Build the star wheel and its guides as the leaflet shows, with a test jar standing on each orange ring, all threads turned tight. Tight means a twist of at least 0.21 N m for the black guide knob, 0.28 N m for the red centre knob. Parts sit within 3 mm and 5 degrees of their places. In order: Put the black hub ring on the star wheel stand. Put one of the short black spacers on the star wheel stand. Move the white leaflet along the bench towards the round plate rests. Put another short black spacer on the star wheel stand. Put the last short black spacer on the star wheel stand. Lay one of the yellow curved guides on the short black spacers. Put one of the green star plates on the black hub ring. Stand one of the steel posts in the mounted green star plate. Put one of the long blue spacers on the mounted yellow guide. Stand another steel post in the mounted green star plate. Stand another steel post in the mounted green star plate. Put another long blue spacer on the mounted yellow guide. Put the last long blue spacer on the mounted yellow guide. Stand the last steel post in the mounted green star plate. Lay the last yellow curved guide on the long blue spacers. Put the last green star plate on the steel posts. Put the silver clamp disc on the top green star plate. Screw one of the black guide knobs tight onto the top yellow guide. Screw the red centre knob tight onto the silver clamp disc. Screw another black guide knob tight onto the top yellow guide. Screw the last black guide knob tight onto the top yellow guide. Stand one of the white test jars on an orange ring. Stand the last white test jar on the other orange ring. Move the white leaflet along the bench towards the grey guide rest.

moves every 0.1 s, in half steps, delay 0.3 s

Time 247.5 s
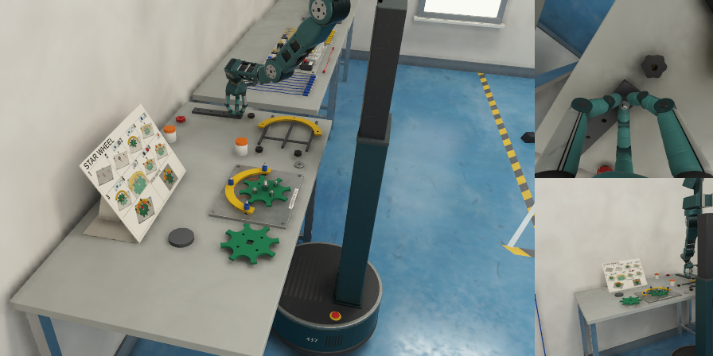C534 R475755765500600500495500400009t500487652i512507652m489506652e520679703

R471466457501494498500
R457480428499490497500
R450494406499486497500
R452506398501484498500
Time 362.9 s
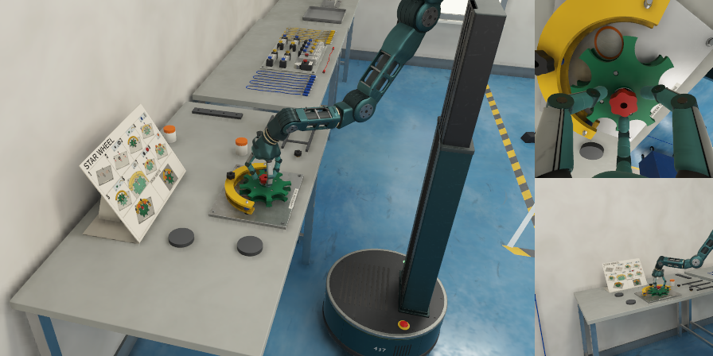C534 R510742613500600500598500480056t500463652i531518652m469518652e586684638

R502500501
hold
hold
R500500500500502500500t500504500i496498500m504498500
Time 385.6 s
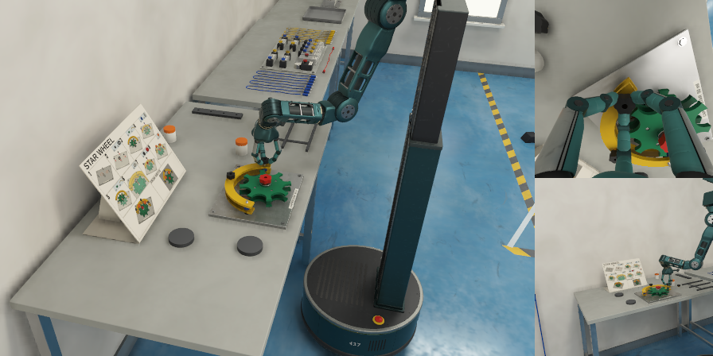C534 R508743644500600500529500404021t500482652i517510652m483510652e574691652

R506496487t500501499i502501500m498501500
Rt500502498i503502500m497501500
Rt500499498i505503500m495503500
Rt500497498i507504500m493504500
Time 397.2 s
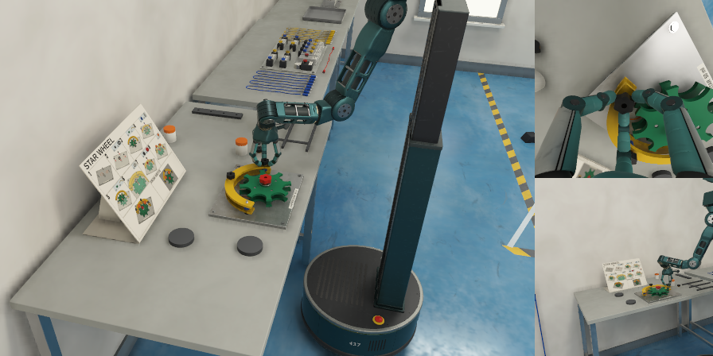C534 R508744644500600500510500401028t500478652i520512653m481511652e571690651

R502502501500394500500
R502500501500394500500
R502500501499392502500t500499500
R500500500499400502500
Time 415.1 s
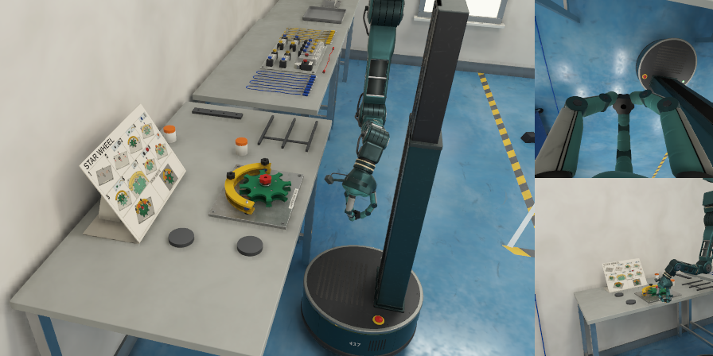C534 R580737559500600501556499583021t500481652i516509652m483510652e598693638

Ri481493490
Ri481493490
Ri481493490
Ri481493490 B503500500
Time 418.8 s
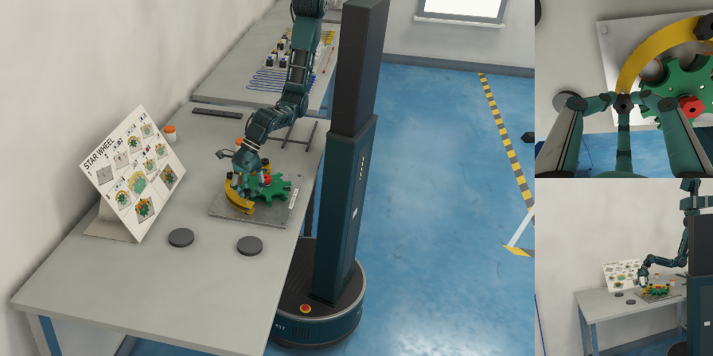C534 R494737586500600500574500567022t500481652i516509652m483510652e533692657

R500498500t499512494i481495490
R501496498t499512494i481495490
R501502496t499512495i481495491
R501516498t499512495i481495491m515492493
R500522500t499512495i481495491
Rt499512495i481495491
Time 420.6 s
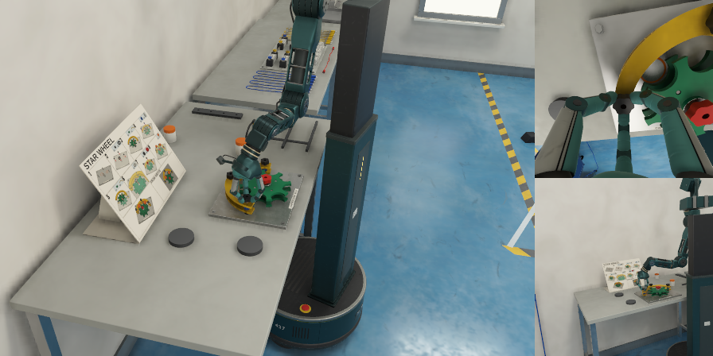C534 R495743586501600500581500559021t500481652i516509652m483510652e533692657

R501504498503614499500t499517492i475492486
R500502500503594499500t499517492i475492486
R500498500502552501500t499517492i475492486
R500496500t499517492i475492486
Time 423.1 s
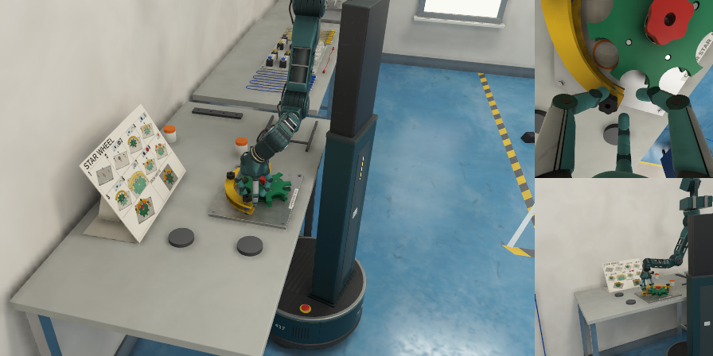C534 R502742587499600500590501457045t500466653i526515652m475515652e534687643

R475498452t500503499
R457502474
R452502499t500498501
R460500524t500495501
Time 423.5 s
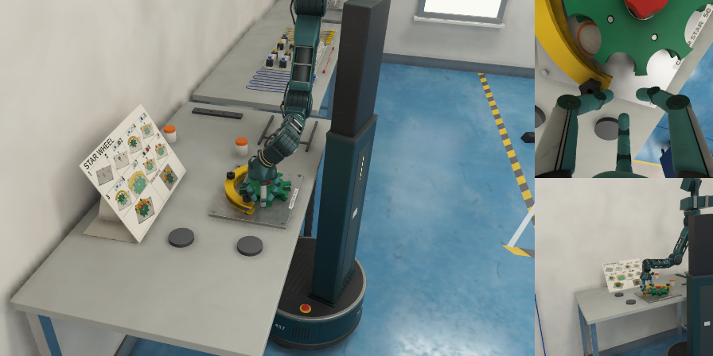C534 R506742580499600500590501457040t500474651i526515652m474515652e535684638

R477500545t500493502
R500502550500500500500t500493502
R526504551t500496501
R542502531
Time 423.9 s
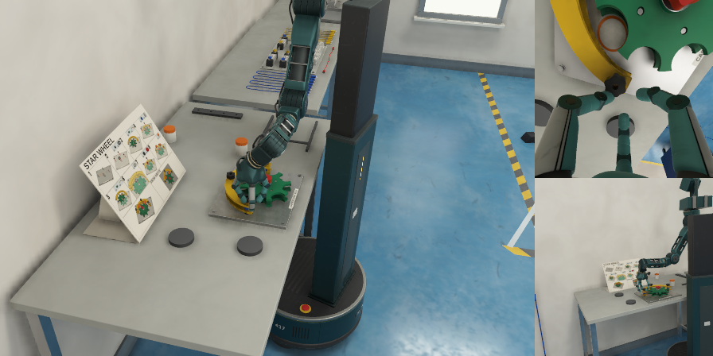C534 R497742579500600500591500458040t500474651i526515652m474515652e531682635

R550500504t500502500
R543500478t500505499
R525502459
R502500451t500506499
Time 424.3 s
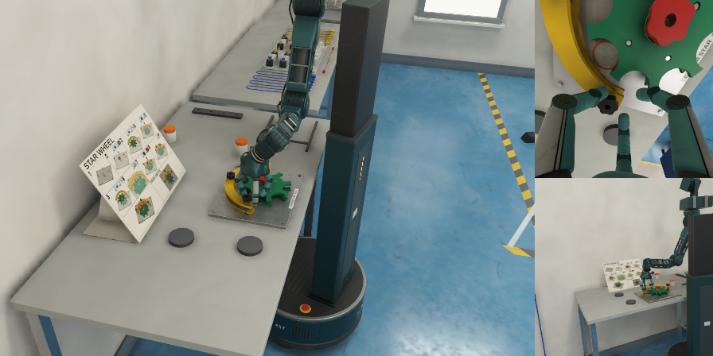C534 R502742587500600500591500458046t500465653i526515652m474515652e533687643

R475498452t500503500
R456502473
R449502497t500497501
R457502522t500495501
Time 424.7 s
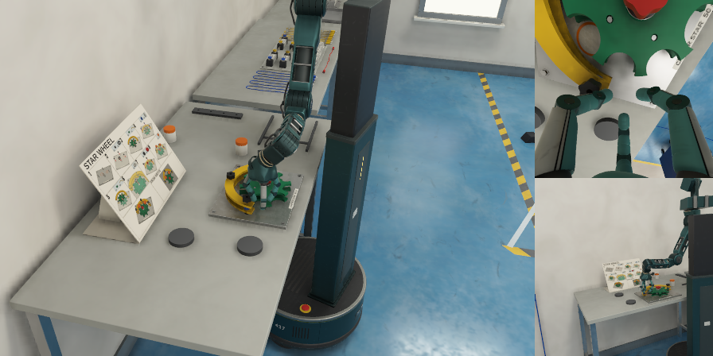C534 R506742580499600500590501457041t500473652i526515652m474515652e535684638

R474502545t500494501
R498502554t500493501
R525504553t500496501
R542500531
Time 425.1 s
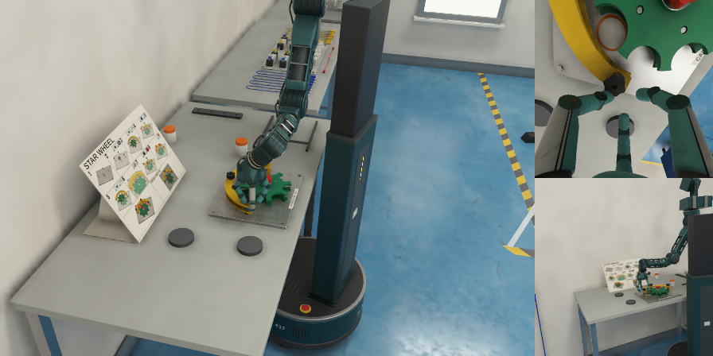C534 R498742579500600500591500458040t500474652i526515652m474515652e531682635

R548500503
R542502477t500505499
R523502458t500504499
R499500451t500505499
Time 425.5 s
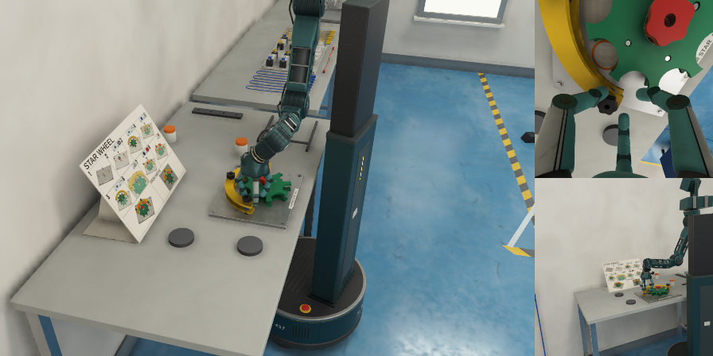C534 R502742587500600500591500458046t500465654i526515652m474515652e534687643

R473498453t500502499
R456502473t500499500
R451502498t500497501
R456502523t500495502
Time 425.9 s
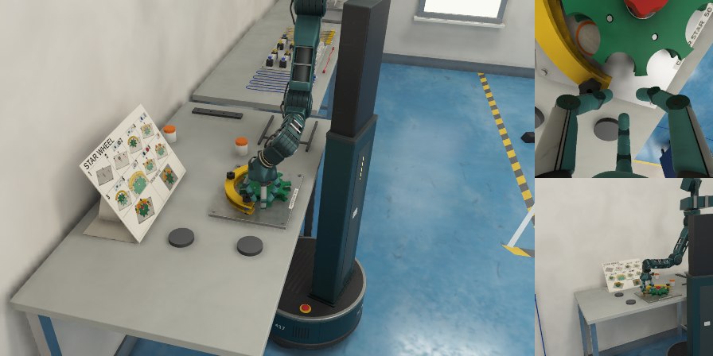C534 R506742580499600500590501457041t500473652i526515652m474515652e535684638

R473502544t500494502
R496502553t500494502
R525504553t500496501
R541502532
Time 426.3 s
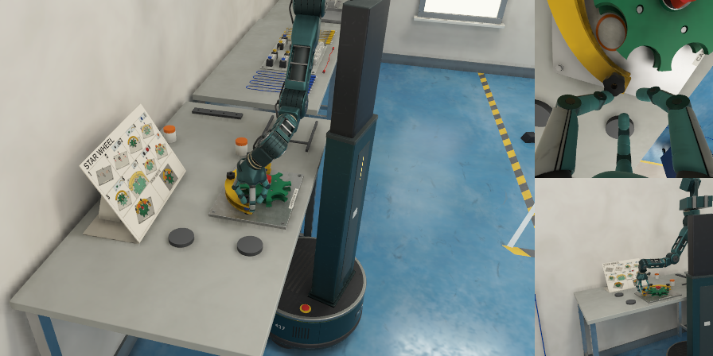C534 R498742579500600499591500458040t500474651i526515652m474515652e531682635

R549500506
R542500480t500505499
R523500458t500506499
R500500450t500507498
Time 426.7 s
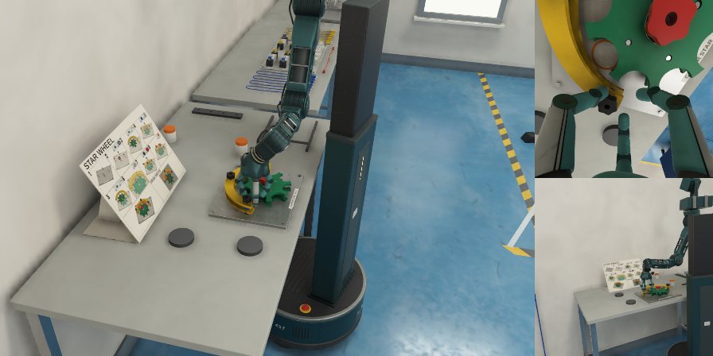C534 R502743587500600500591500458046t500465654i526515652m474515652e534687643

R475498452
R456502473
R448502499t500497501
R457502524
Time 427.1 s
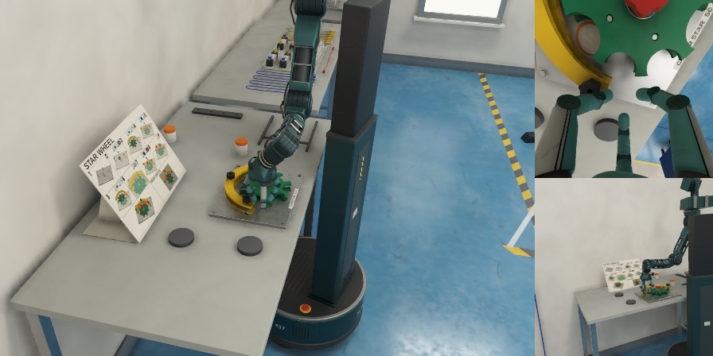C534 R506743580499600500590501457040t500473652i526515652m474515652e535684638

R477500545t500495502
R491500547t500494502
hold
R503500514
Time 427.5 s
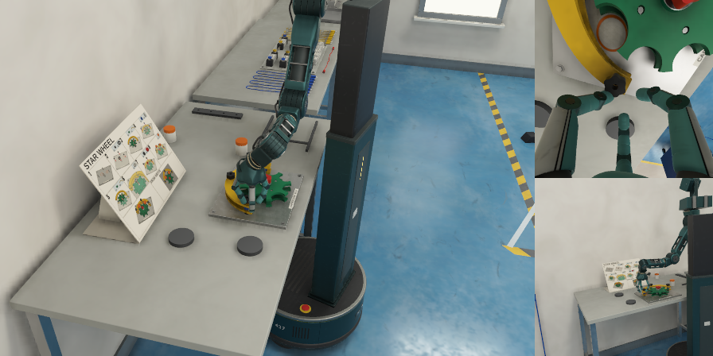C534 R497743579500600499591500458040t500474651i526515652m474515652e531682635

hold
Rt500502500
hold
Rt500503499
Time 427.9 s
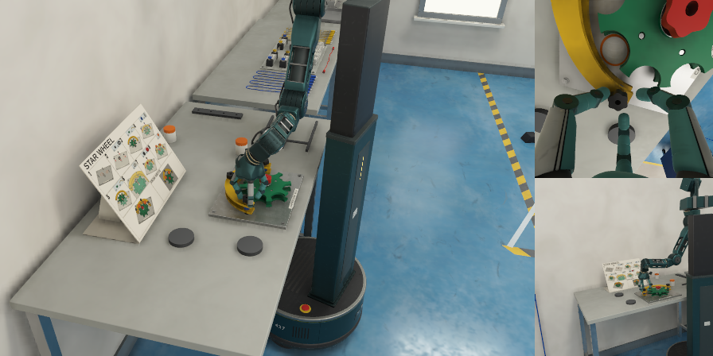C534 R497743585500600500591500458044t500467653i526515652m474515652e531685640

R501500498t500503499
Rt500503499
Rt500504499
hold
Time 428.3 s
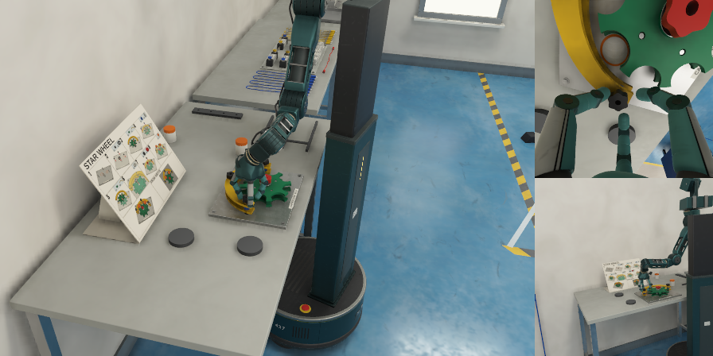C534 R497743585500600500591500458044t500468653i526515652m474515652e531685641

hold
R518500509t500505498
R537500517
R548502508t500506498
R549500487t500507498
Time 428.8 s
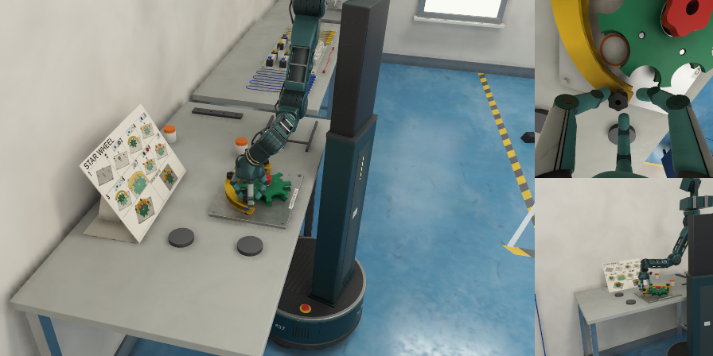C534 R497743584500600500591500457044t500468653i526515652m474515652e531685640

R536500464t500508498
R514500450t500507498
R486500450
R464502464t500500501
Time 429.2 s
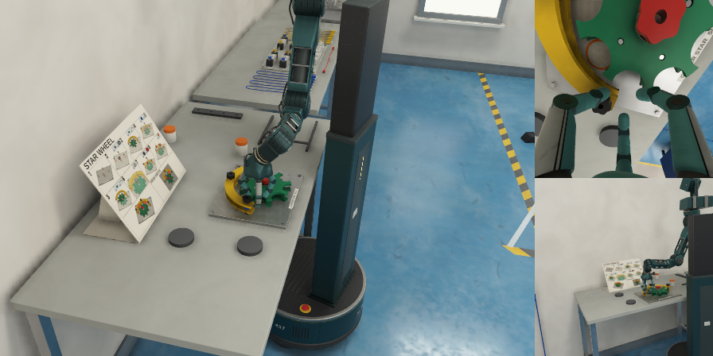C534 R505743586500600500590501457044t500468653i526515652m474515652e535687643

R450500488t500496501
R449498512
R460502538t500496501
R478506555500494500500
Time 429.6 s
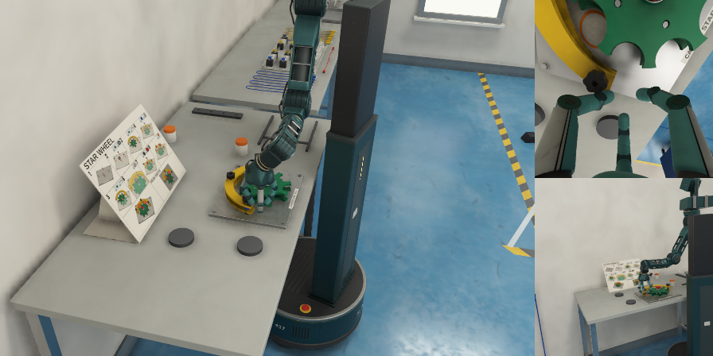C534 R503743577500600500591501458039t500475651i526515652m474515652e533681634

R491506542500462500500
R497502515500428500500
R499500502499410502500
R500500500499406502500
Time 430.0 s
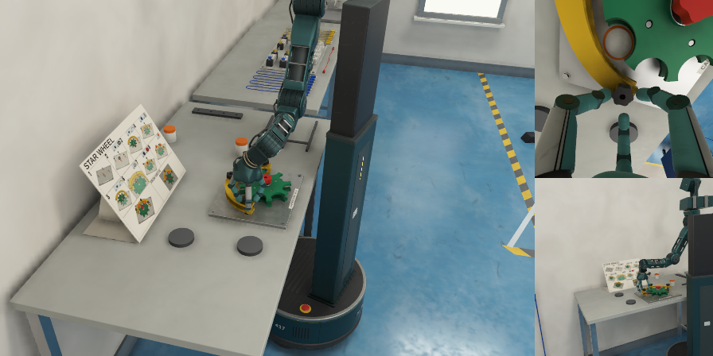C534 R495744583500600500591500459042t500470652i526515652m474515652e530684639

R502500501500406500500
R502500501500406500500
R499500502500406500500
R497500501500414500500
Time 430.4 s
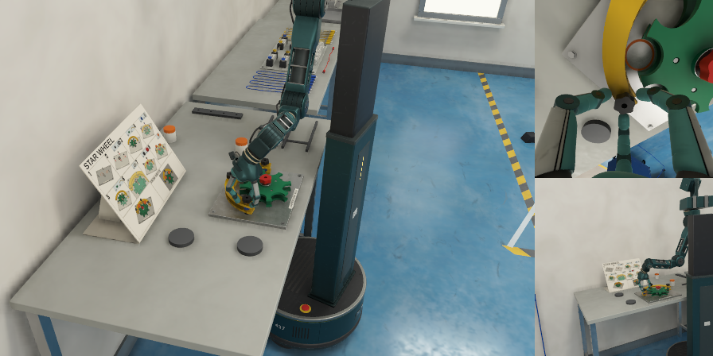C534 R495744585500600500599500517043t500470652i526515652m474515652e533690651

R497498501499444502500
hold
hold
hold
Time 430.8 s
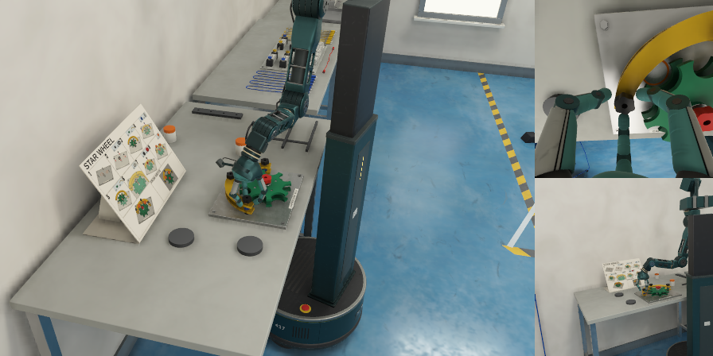C534 R495744585500600500568500574043t500470653i526515652m474515652e533693658

hold
hold
R501502503
R502502504
hold
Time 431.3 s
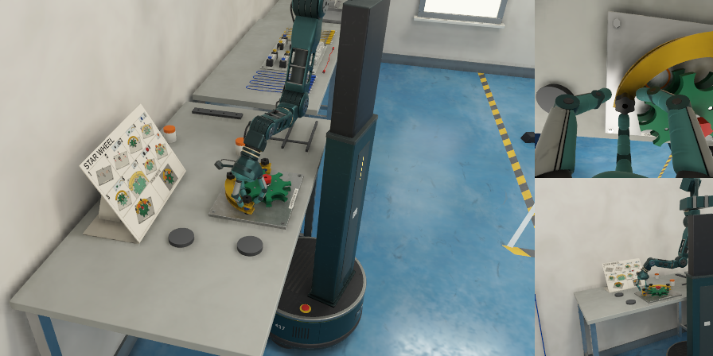C534 R495744585499600500560501580043t500470652i526515652m474515652e533693659

hold
hold
Rt500505500i496498500m504498500
R500500500501502498500
Rt500505500i496498500
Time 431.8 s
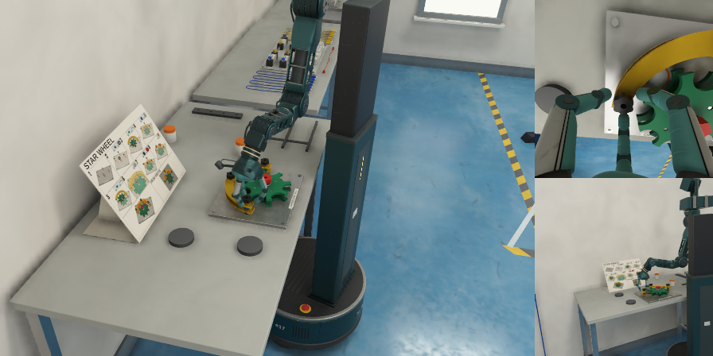C534 R495744586499600500560501580043t500470652i526515652m474515652e533693660

R500500500500502500500t500505500i496498500m504498500
R500500500500504500500t500505500i496498500m504498500
R500500500500508500500t500501500i496498500
R500500500500536500500i499500500m504498500
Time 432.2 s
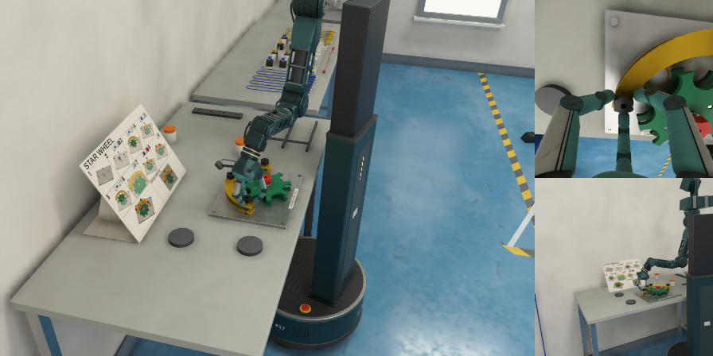C534 R495744585500600500561500579034t500475653i522513652m478513652e533693659

R502500501500566500500t500502499m500500501
R500500500500582500500t500510496i491495496m508495496
R500500500500586500500t500516493i483490491m516491491
R500500500500586500500t500520491i478487487m521488487
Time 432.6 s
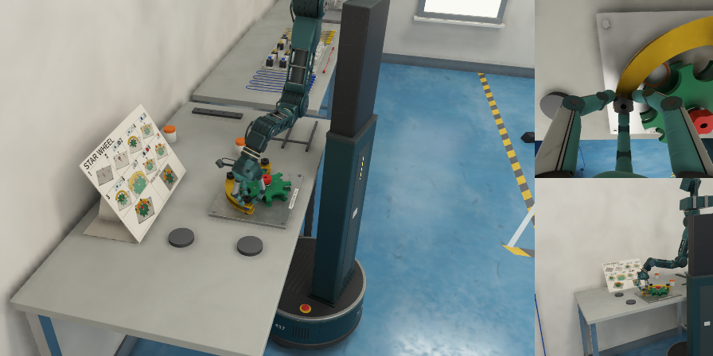C534 R495744586500600500574500567029t500476653i520511653m481511653e533693658

R500498500501580503500t500513495i487492493m514492493
R500496500501550503500m513492493
R500496500500520500500
R500498500
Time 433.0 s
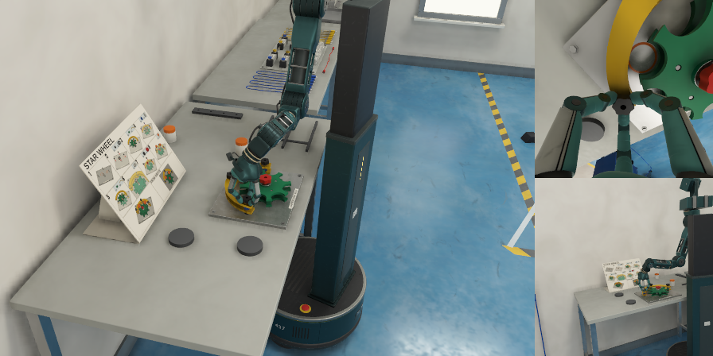C534 R495744585500600500599500512021t500480652i516509651m484509651e533691652

hold
R500498500500506500500
R500498500500544500500
R500498500500588500500
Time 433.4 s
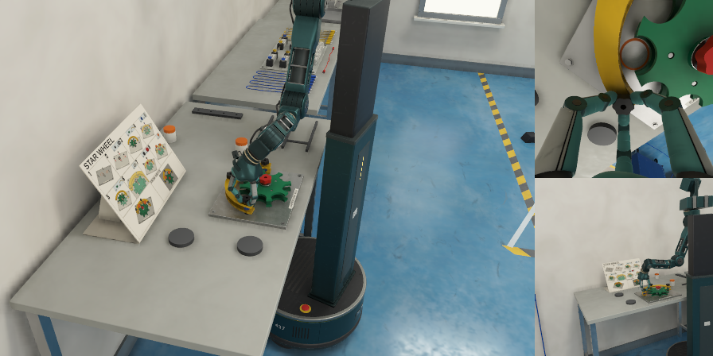C534 R495744585500600500600500496022t500480652i516509651m484510651e533689648

R500498500500610500500
R500498500500606500500t500513493i486492492m514492492
R500498500500568500500t500515493i484491491m516490491
Rt500514493i486492492m514491492
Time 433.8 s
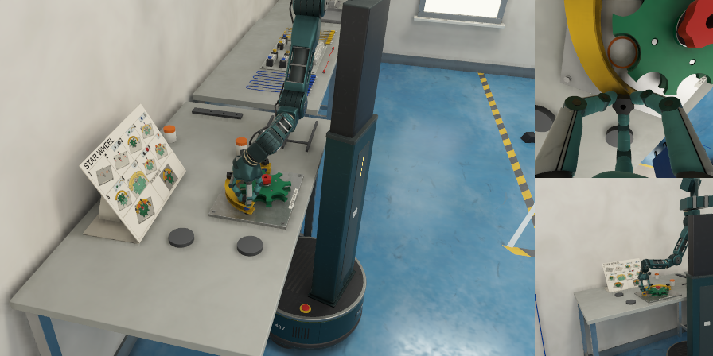C534 R495744585500600500590500456022t500480652i516509651m484510651e531686643

Rt500512494i487493493m513492493
Rm513492493
Rm513492493
hold
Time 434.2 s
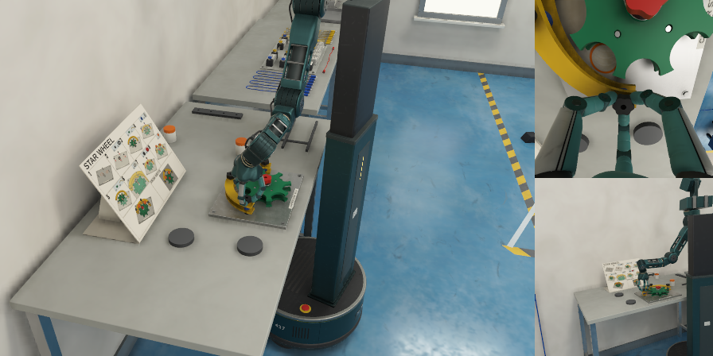C534 R495744585499600500565500424022t500480652i516509651m484509651e528681635

R502496501
R500494500
hold
Rt500514494i485492492m515491492
Rt500516492i482490490m517490490
Rt500518491i480489488m519488488
Rt500509496i490494495m510494495
Rt500499500i500500501m500500501
R500496500500498500500i501501500m499501500
R500496500500496500500t500499500i501501500m499501500
R502498501500476500500t500498500i501501499m498501499
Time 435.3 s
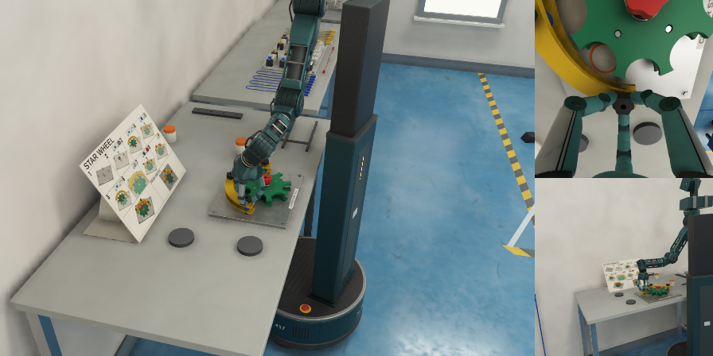C534 R495744585500600500566500425022t500480652i516509651m484509651e528681635

R502500501500440500500i502501499m498501499
R502502501500414500500t500495500i505503500m495503500
R501502503500404500500t500494500m495503501
R501500503500402500500i504502501
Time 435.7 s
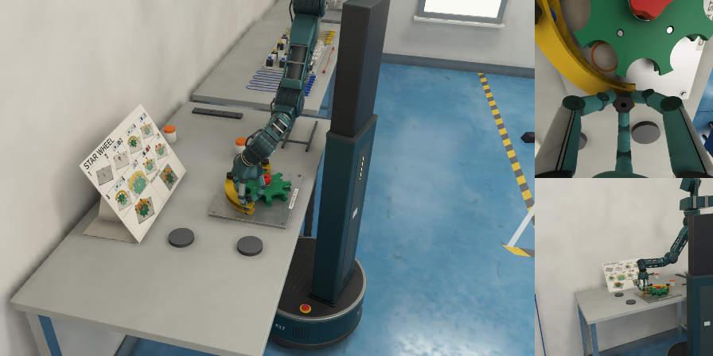C534 R495744585500600500571500429027t500477652i519511652m482510652e528681635

R501500503500404500500t500499500
R500500500500404500500
R499502502500402500500m499501500
R499500502500402500500
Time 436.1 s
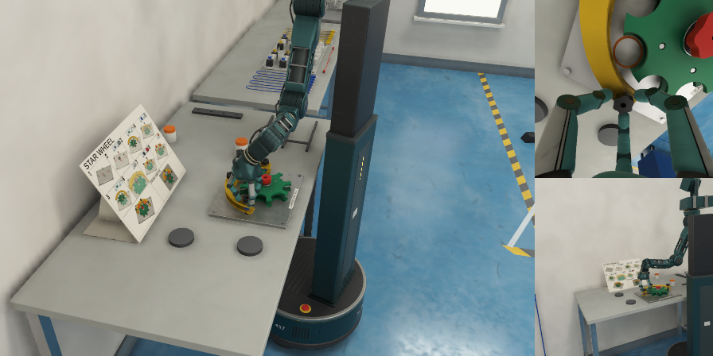C534 R495744585500600500599500488038t500471652i523513652m477513652e532688646

R499500502499404502500
R500500500497426501500
R499500502497462501500
R500500500500488500500
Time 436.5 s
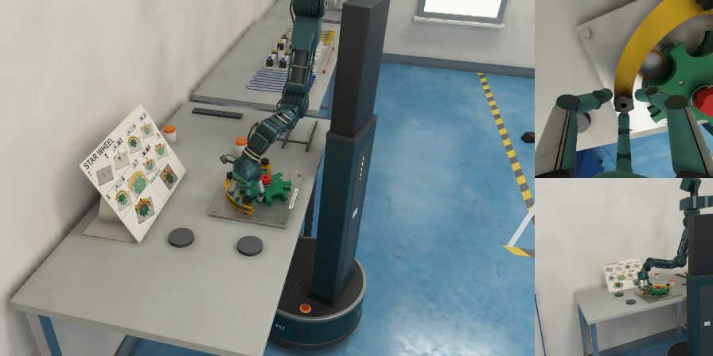C534 R495744585500600501583499555039t500472652i524514652m476514652e533692656

hold
R500500500
R499500502500502500500t500505500i496498500m504498500
hold
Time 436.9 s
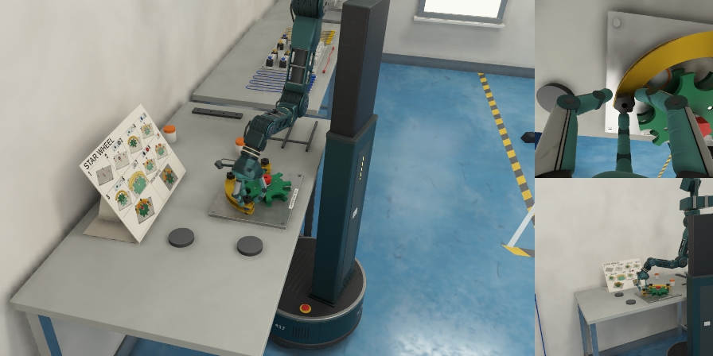C534 R495744585500600499560501580039t500472652i524514652m476514652e533693659

R499500502500504500500t500505500i496498500m504498500
R500500500t500505500i496498500m504498500
Rt500505500i496498500m504498500
R500500500500502500500t500505500i496498500m504498500
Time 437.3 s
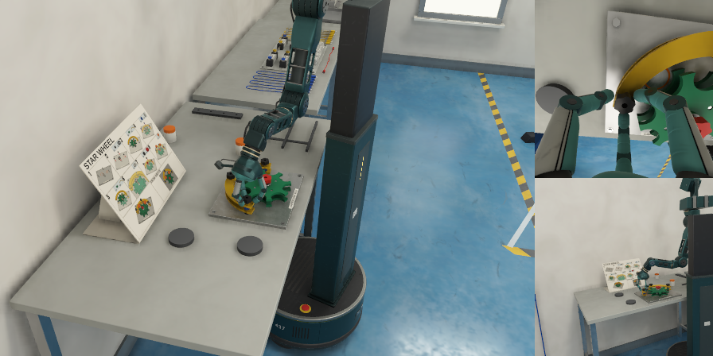C534 R495744585500600500560500580033t500475652i522512652m478513652e533693659

R502500501500522500500t500499500i500500499m504498500
R502500501500554500500t500504498i494496497m505497498
R502502501500576500500t500512494i485491492m513492492
R500500500500584500500t500515493i483490491m515491491
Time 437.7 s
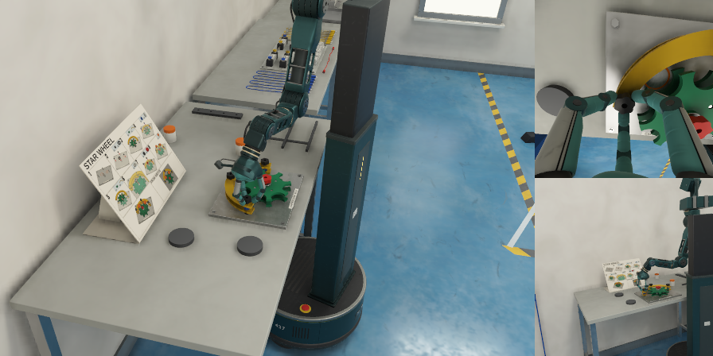C534 R495744585500600500562500579026t500480653i519511653m481511653e533693659

R500500500500586500500t500515493i483490491m516491491
R501498498500586500500t500517492i481489490m517490490
R501498498500568500500t500514494i485491492m514492492
R500498500500534500500i484490492m515491492
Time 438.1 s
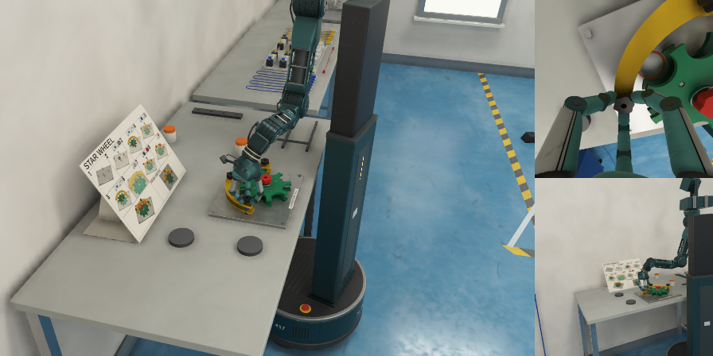C534 R495744585500600500591500542023t500480652i518510652m483510652e533692655

Rt500516493i481489490m517490490
Rt500518491i479487488m519488488
Rt500519491i478487487m520488488
R503498499500526500500
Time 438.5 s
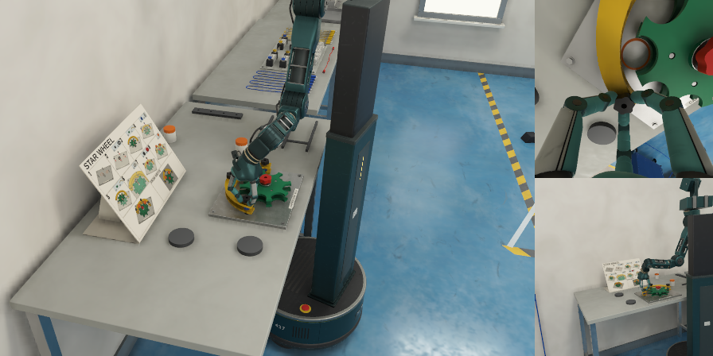C534 R495744585500600500600500497023t500480652i518510652m483510652e533689648

R503498499500570500500m520488488
R503498499500602500500
R503498499500612500500
R503498499500590500500
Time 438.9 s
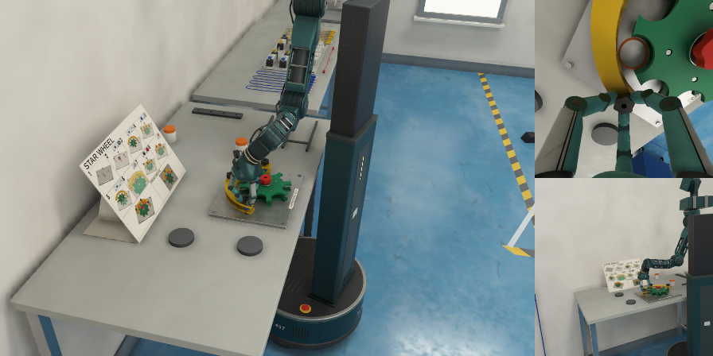C534 R495744585500600500599500484023t500480652i517510652m483510652e532688647

R503498499501548498500
hold
Ri479486487m520487487
Ri479486487m520487487
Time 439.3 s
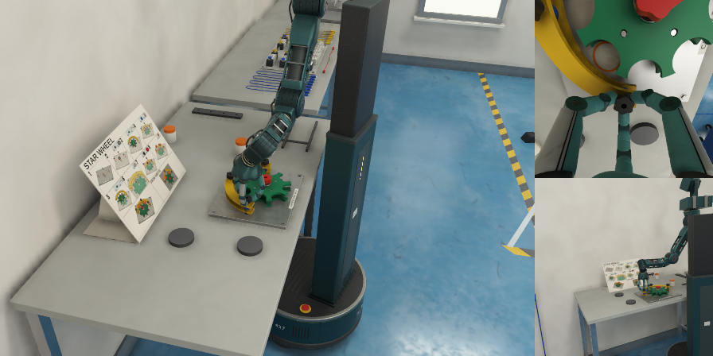C534 R495744585499600500568501427023t500480652i518510652m483510652e528682636

R503498499t500510496i489493495m511493495
Rt500501500i499500500m500500501
R503498499500500500500t500499500i501500500m499500500
R503500499500498500500t500499500i501501500m499501500
R503500499500478500500t500499499i501501499m499501499
R502500501498442499500t500498499i502501499m498501499
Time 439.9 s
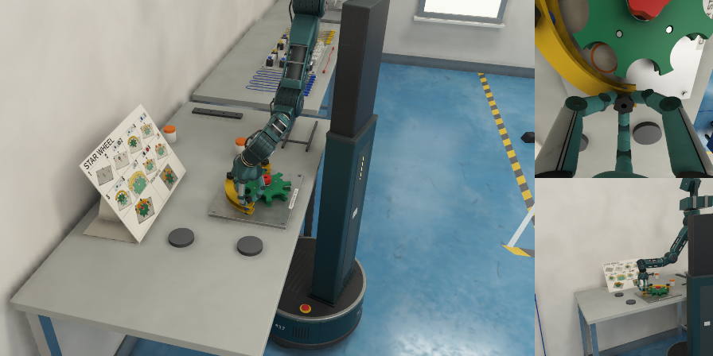C534 R495744585500600500566500425025t500479653i518511652m483510652e527681634

R502500501498414499500t500494499i505503500m495503500
R501500503500404500500t500494499
R499500502499404502500t500496500
R499500502499404502500m498501500
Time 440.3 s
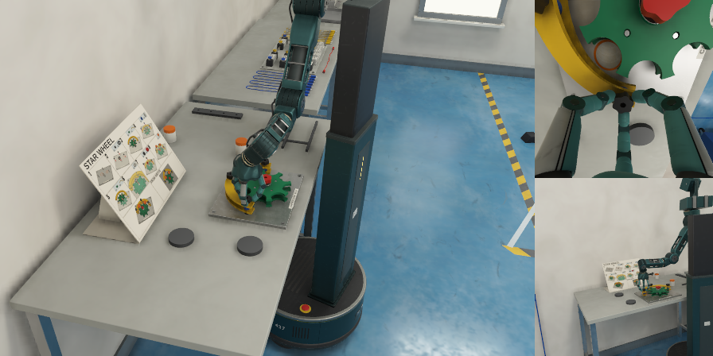C534 R495744585500600500580500440029t500477653i520512652m481511652e529683637

R500500500500404500500
R500500500500402500500t500501500
R499500502500402500500
R499500502500404500500
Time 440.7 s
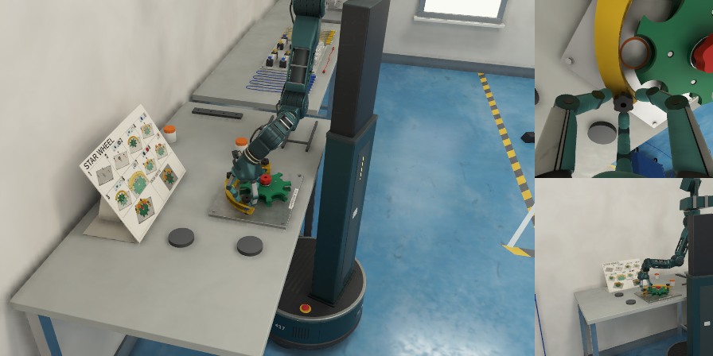C534 R495744585500600500600500505039t500471652i524514652m477514652e533689649

R499500502499426502500
R499500502497462501500
hold
hold
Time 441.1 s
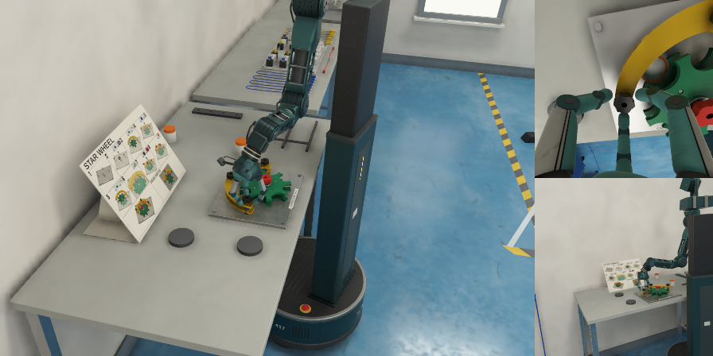C534 R495744585500600501573499569039t500472652i525514652m476514652e533692658

hold
hold
hold
R499502502
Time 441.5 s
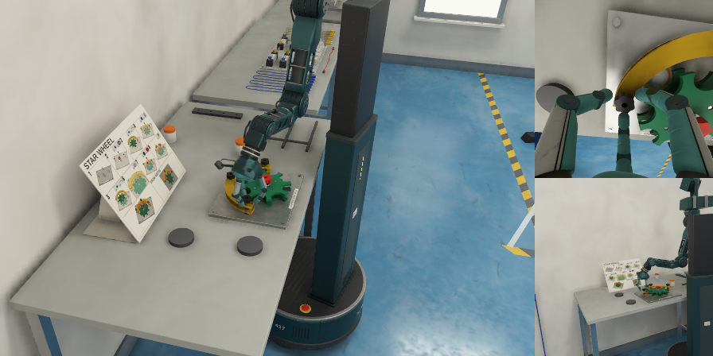C534 R495744585500600499560501580039t500472652i525514652m476514652e533693659

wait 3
Rt500504500i496498500m504498500
R502500501500502500500
Rt500504500i496498500
R500500500500502500500t500504500i496498500m504498500
